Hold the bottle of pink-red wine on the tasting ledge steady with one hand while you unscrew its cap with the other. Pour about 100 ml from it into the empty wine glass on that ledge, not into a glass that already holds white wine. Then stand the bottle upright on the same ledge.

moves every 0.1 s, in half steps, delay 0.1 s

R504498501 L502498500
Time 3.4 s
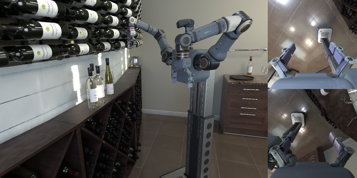C515 R494516663500600500456500590106e561490696 L560559481500600500456500590106e638483499

R504504501501502504500
R506514499500504510500
R505528493499508518500
R506538485498510527500
R500544474498512533500
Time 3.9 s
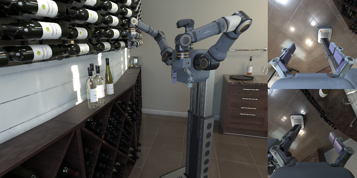C515 R494518662494600500458497591106e562493700 L560559481500600500456500590106e637483499

R492546463499514539500
R484544452499514543500
R476542445500514545488 L502500500
R470540442498514545500
R464540443498516545478
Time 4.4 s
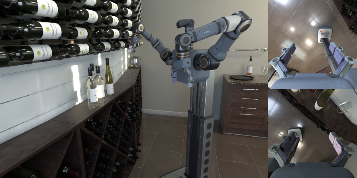C515 R492527655469595502468488594106e556511709 L560559481500600500456500590106e637483499

R456542447498518545500
R448546448498518545479e425576488
R443550451498518545500e413596478
R437550454496518545485e423590475
R434548459491518544500e457550485
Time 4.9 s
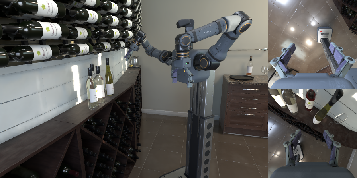C515 R480538643439579507487481597073e541527708 L560559481500600500456500590106e637483499

R429546463491516544485e485522493
R428542472491514544500e500496500
R427538476491510544492
R426534480489508544500e498500498
R424530485489504544500
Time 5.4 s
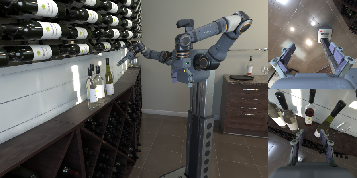C515 R466546637420559511502486599050e536534706 L560559481500600500456500590106e638483499

R425526490489502544500e489520498
R426522496489502544500e493532497
R432520504490500546500e496524499 Le496498503
R436518507492498546500e498526498 L504498501e496500501
R437516511495496541500e504580497 Le498500500
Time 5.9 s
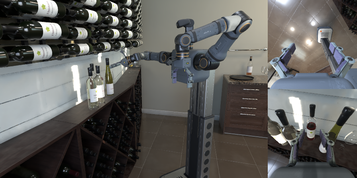C515 R449552635405528509509497600050e534538705 L560559481500600500456500590106e638483499

R435512511498492533500e510646486
R437512511499494520500
R446512507502496512500
R459512499
R472510493502498502500
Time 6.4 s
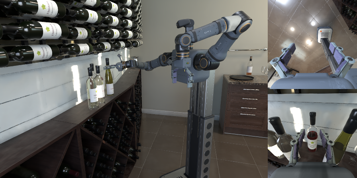C515 R437555636401511505505501600051e535563702 L560559481500600500456500590106e638483499

R484508491
hold
hold
hold
R503498504500498500500
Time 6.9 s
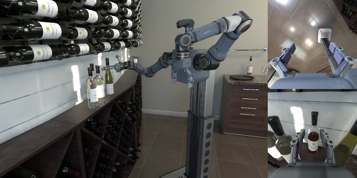C515 R434556634401510504504500600051e536578694 L560559481500600500456500590106e638483499

hold
hold
hold
R487500504
R467502508
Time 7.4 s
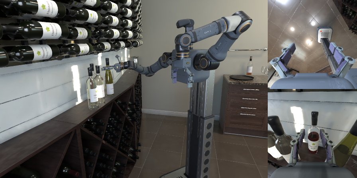C515 R433556635401511503503500600051e536576695 L560559481500600500456500590106e638483499

R441502512
R425504513
R417504512
R415504511
R422502507500498502500
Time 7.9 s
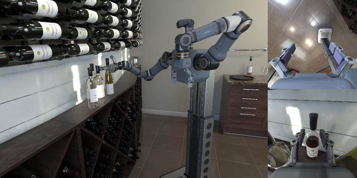C515 R420557637401511504504500600051e532584685 L560559481500600500456500590106e638483499

R432502506
R448502505
R462502504
R478500502
hold
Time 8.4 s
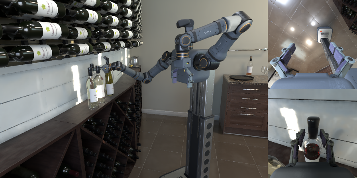C515 R407558638401511503503500600051e527588674 L560559481500600500456500590106e638483499

hold
R504498501500500500460
R504498501500500500460
R504498501500500500460
R502498502
R502498502500500500460
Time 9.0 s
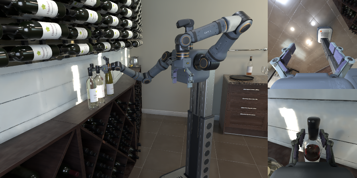C515 R406558638401510503503500600044e526588672 L560559481500600500456500590106e638483499

R502498502500500500467
hold
hold
R502496500
R502486500
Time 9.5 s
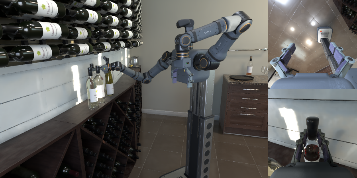C515 R406558638401510503503500600030e526588673 L560559481500600500456500590106e638483499

R502472500
R504460499
R508452499
R510458500
R512468500
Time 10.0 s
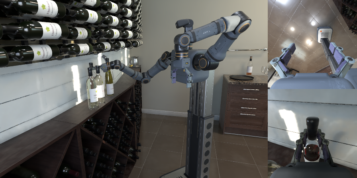C515 R405555638401512503503500600030e524587672 L559559481500600500456500590106e638483499

hold
hold
hold
hold
hold
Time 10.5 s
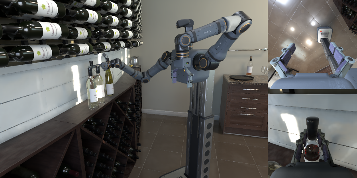C515 R406552638401511503503500600030e524586672 L560559481500600500456500590106e638483499

hold
R512488498
R514486498
hold
R510488498
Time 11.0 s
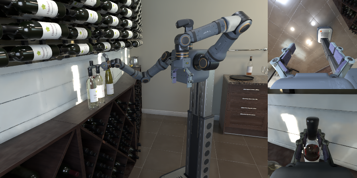C515 R406552638401511503503500600030e524586673 L560559481500600500456500590106e638483499

hold
hold
hold
E506510
E516528
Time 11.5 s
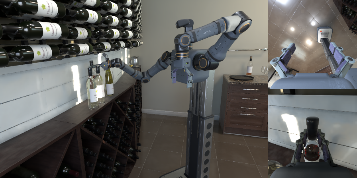C515 R406551638401511503503500600030e524586673 L560559481500600500456500590106e638483499

E525544
E524543
hold
hold
hold
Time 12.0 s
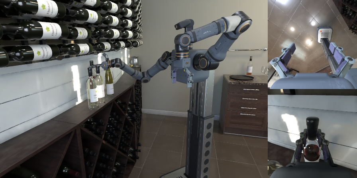C515 R406551638401511503503500600030e524586673 L560559481500600500456500590106e638483499

hold
hold
R508492499500500502500
hold
R516492495
R531490490502500502500
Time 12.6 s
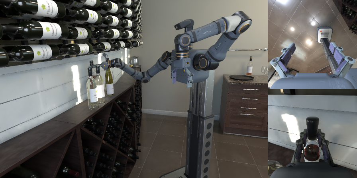C515 R406551638401511503503500600030e524586673 L560559481500600500456500590106e638483499

R551490481504500500500
R570488471506498500500
R584488464506498500500
R594488460506496500500
R595488458506496500500 L504504496500502506500
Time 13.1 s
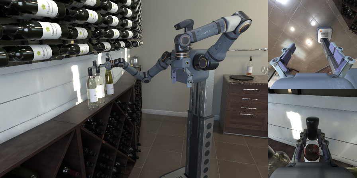C515 R416551634401512503502497600030e527587675 L560559481500600500456500590106e638483499

R595490456506494498500 L495516492503508512500
R593492454504492498500 L483532491507514522500
R593492450504488498500 L471548488510520531500
R591492444502484500500 L457560491513526539500
R586492438502482500500 L442570496513530547500
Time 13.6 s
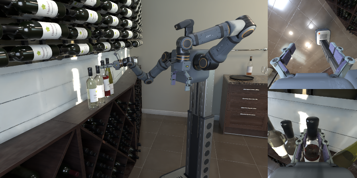C515 R434551625401515499498494600030e532591677 L557564480491600503462494592106e642491492

R582498431498476500500 L432576502511534553500
R575506423498472500500 L424582509512534555500
R568516411496466500500 L425588513512534557500
R560526404496460498500 L429594519512532555500e506638470
R552538398496456498500 L437596524510530557500e503626482
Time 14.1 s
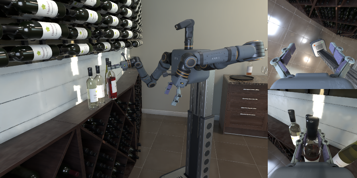C515 R450552610403516482481494598030e538599670 L543580480460590518490476596106e647522477

R543546397496454498500e562550432 L448594527508528556500e510644501
R537556397496454498500e563546428 L456588533506524558500e515684519
R531564394496452498500 L462584539504522558500
R527572390496450498500 L463578543502520556500
R523580388496450498500 L459572545501518552500
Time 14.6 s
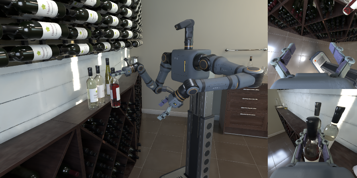C515 R457563589413516453452497588030e552610655 L531599486434567535520471594106e649555477

R519584391496452498500 L451566551499518546500
R513588395496454498500 L438558556499516540500
R511590399496456500500 L422556561496516536497
R508592403496458500500 L406552566496516532500
R508592407496462500500 L396550569496514530496
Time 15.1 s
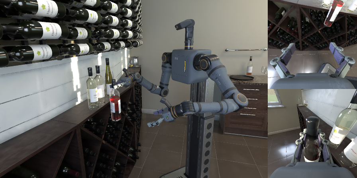C515 R460582566433515428427499568030e561613641 L519614495421542544540482590106e641594497

R506588411496464500500 L391546573496514524500
R509582417496468500500 L391544577495512520500
R509572427496470500500 L393538581493512516500
R510564437496474500500 L399532583493512514500
R511552449494478500500 L407526582495512512497
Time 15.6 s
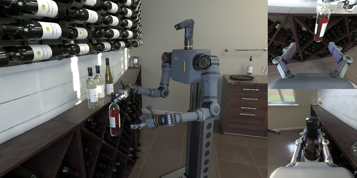C515 R460601548452513413413499549030e560612632 L496624509419529552552493585102e615609519

R509540457496482500500 L419522577495510508500
R510530467496486500500 L432516569496508506500
R508518475498490502500 L446512558
L459508545498502502500
L474506532498502500500
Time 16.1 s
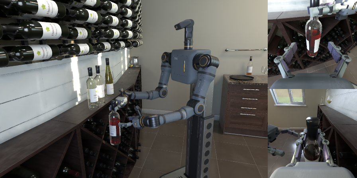C515 R461611539462510408408500538030e556611628 L480629523421525557558499581099e596608529

R506492500 L487502517
hold
hold
R504492502498500500500
R504492502
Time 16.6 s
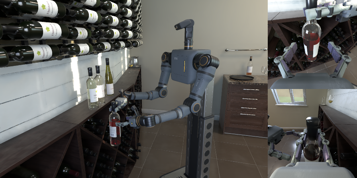C515 R461612538464510407407500537030e555611628 L475631529422525558559500580099e593607532

hold
hold
L504496502
hold
R502494502 L508492503
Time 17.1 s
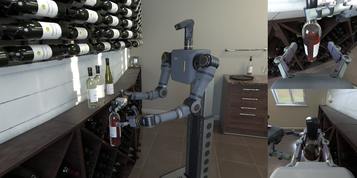C515 R461612538464510407407500537030e555611628 L475631528422525557559500580099e592607532

R502494504
hold
hold
hold
hold
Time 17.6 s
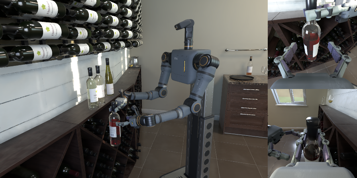C515 R461612538464510407407500537030e555611628 L475630529422525557559500581099e593607532

L491502511
L475506522
L456510535
L445514544498498500500
L443516544
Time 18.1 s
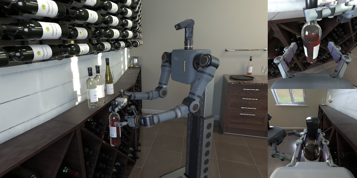C515 R461612538463510407407500537030e555611628 L471631531422525558559500580099e590606533

L449514541
R504492502 L462510533
L474506526
L485502515
hold
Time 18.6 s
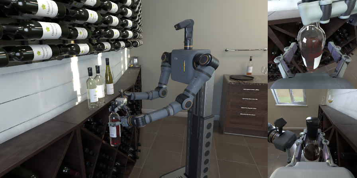C515 R461612538463510407407500537030e555611628 L461635539422525557559500581099e580601535

hold
L506496502500500500460
L506496502500500500460
L506496502500500500460
L504496502500500500460
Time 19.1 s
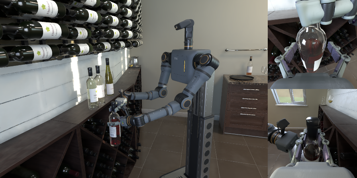C515 R461612538464510407407500537030e555611628 L460635540422526557559500581094e579600535

L504496502500500500460
L504496504500500500460
L504496504500500500490
L504496502500500500490
L504496502500500500490
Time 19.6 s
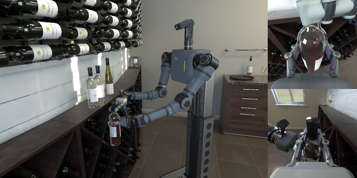C515 R461612538464510407407500537030e555611628 L460635539422526557559500581072e579600535

hold
hold
hold
hold
R504496500498500500520
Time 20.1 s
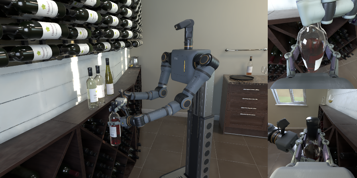C515 R461612538464510407407500537030e555611628 L459635539422526557559500581072e579600535

hold
hold
hold
L502484502
hold
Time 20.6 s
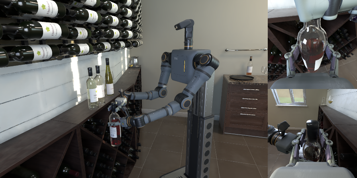C515 R461612538464509407407500537050e555611628 L460636540422526557559500581072e579600535

R509498515500500498500
R515498541500502498500
R519496569501508490500
R518492589501516480500
R510484588500522468500 L506500500
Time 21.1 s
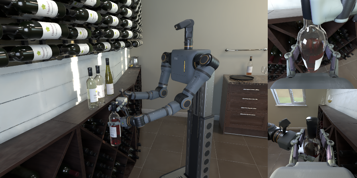C515 R462612543463511408407502538050e557612632 L459636540422526557559500581072e579600535

R501478572497526460500 L506520498500498500500
R489472549497530456500 L506532494502496500500
R478470531495532454500 L503536490502494498500
R469468520495536450500 L503524490
R465466512493538448500
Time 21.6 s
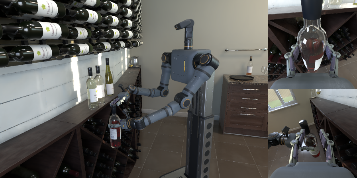C515 R461608557451522415419526553050e561613641 L460641539421525556557499582072e577599534

R459462511492544446500
R454458509492548444500
R450454505492554442500
R448450501492558438500 L504492500
R450446495492562436500 L504492500
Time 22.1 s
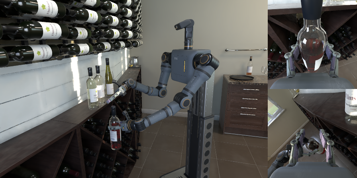C515 R452601559440539431454554570050e554611631 L460643538421526555556499583072e577599533

R457442489492562436500
R469440482494562436500 L504492500500500500500
R480438475496562436500 L506490502
R492440470498564436500
R502442466498564438500 L506490502
